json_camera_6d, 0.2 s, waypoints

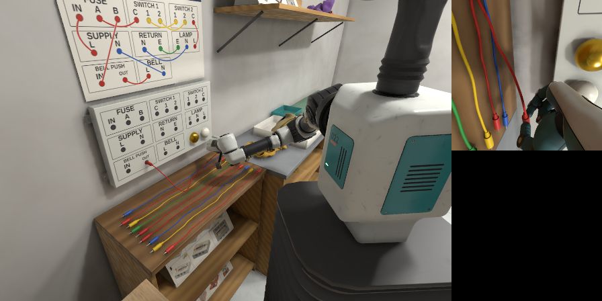R -33 4 1153, 31 23 92, -91 -22 36, 1, tips 17 34 106, 19 57 108, 7 44 66, -9 41 59, -21 40 53. Base. Camera 1404, 0 -88 -47
{"arm": {"position": [-0.033, 0.004, 1.153], "rotation": [-0.287, 0.947, -0.144, -0.908, -0.220, 0.357], "gripper": 0.001, "thumb": [0.017, 0.034, 0.106], "index": [0.019, 0.057, 0.108], "middle": [0.007, 0.044, 0.066], "ring": [-0.009, 0.041, 0.059], "little": [-0.021, 0.040, 0.053]}, "base": [0.000, 0.000, 0.000]}

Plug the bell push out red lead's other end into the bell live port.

{"arm": {"position": [-0.058, 0.008, 1.093], "rotation": [-0.135, 0.973, -0.186, -0.978, -0.101, 0.183], "gripper": 0.000, "thumb": [0.018, 0.038, 0.104], "index": [0.020, 0.052, 0.106], "middle": [0.007, 0.045, 0.064], "ring": [-0.010, 0.041, 0.058], "little": [-0.021, 0.041, 0.052]}, "base": [0.000, 0.000, 0.000]}
